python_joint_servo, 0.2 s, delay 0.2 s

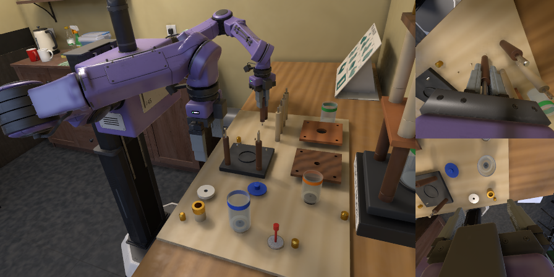R joints 136 61 60 111 -28 -115 83, 447 -268 264, 0 0 -100, 0 -100 0, 94. L joints 122 62 54 117 -53 -92 33, 446 261 119, 0 0 -100, 70 72 0, 19. Torso joints 715. Base. Camera 696 -769 627, -38 76 -53, 92 39 -10
right.servo_j([2.380, 1.062, 1.051, 1.941, -0.492, -2.001, 1.453])
right.gripper.move(0.094)
left.servo_j([2.127, 1.085, 0.937, 2.049, -0.927, -1.600, 0.571])
left.gripper.move(0.019)
torso.move(0.715)
base.move(0.000, 0.000, 0.000)

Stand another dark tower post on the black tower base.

right.servo_j([2.381, 1.062, 1.051, 1.945, -0.493, -2.000, 1.455])
left.servo_j([2.208, 0.704, 0.883, 1.912, -0.773, -1.429, 1.577])
left.gripper.move(0.000)
